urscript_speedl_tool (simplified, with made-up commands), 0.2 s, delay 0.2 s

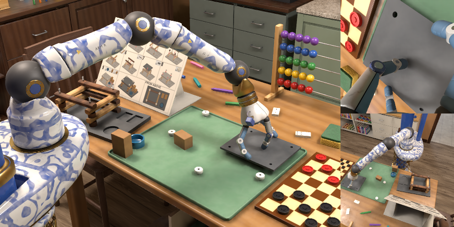R 268 799 1211, 36 88 -32, -64 48 60, 98, tips 0 13 138, 73 18 136, -80 22 136. Base. Camera 840, -2 48 88, 100 4 0

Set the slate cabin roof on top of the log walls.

speedl(in_tool([0.001, -0.016, -0.027, 0.00, 0.00, 0.00]), a=5)
rq_move(244)
set_thumb([0.000, -0.026, 0.007])
set_index([-0.025, 0.006, -0.030])
set_middle([0.010, -0.005, 0.005])
set_base([0.000, 0.001, 0.00])
